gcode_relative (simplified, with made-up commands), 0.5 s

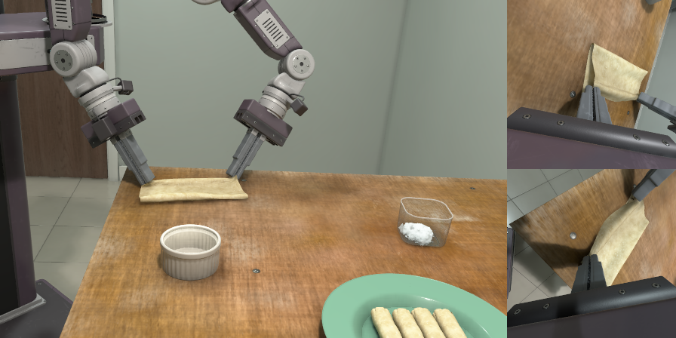R 362 134 22, 50 24 -83, 75 35 56, 2. L 458 289 22, -5 -62 -78, -48 -67 56, 1. Camera 1138 -479 442, -59 72 -37, 75 65 7

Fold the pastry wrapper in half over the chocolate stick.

T1 G91 G1 X-0.1 Y0.4 Z-0.9 A0.0 B0.0 C0.0 S12.5
T2 G91 G1 X0.2 Y-0.4 Z-0.3 A0.0 B0.0 C0.0 S13.4
